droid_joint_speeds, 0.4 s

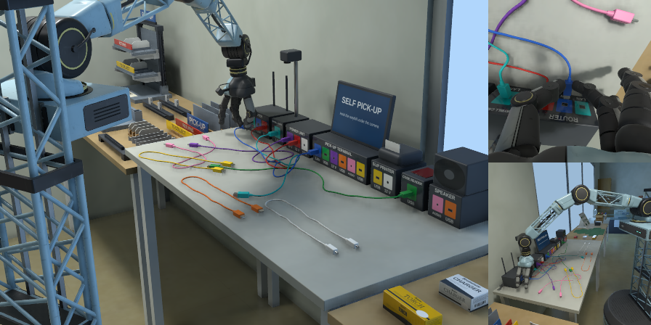R joints -2 72 9 56 -14 49 -57, 947 90 57, 6 -3 -100, 33 94 -1, 10, tips 0 -19 175, 30 95 176, 0 14 178, -30 94 176. Torso joints 634. Base. Camera -932 -1194 705, 78 53 -33, 55 -83 -4

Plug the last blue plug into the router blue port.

[0.02, 0.00, 0.01, 0.01, 0.00, -0.03, -0.01, 1.00, 0.000, 0.000, 0.000, 0.000, 0.000, 0.000, 0.000, 0.000, 0.000, 0.000, 0.000, 0.000, 0.000, 0.000, 0.000, 0.000]
